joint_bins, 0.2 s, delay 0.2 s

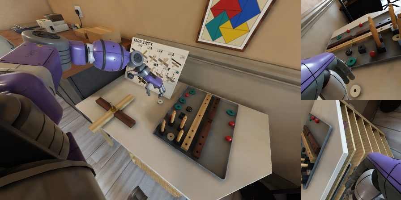R joints -32 37 -18 133 -146 5 -97, 172 -53 17, 23 96 -15, 70 -27 -66, 5, tips 15 37 124, 21 56 125, 4 56 125, -13 57 121. L joints 119 76 -107 91 122 -45 -59, 499 353 82, -1 0 -100, -57 82 1, 46, tips 15 -16 124, 24 -77 125, 6 -77 125, -10 -40 66. Torso joints 329. Base. Head 45 47. Camera 169 57 509, 48 48 -73, 71 -71 0

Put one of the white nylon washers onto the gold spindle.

128 128 128 129 128 128 128 12 128 128 128 128 128 128 128 128 128 128 128 128 133 121 117 122 136 133 123 123 128 128 128 128 128 128 128 128 128 128 128 128 127 128 128 128 128 128
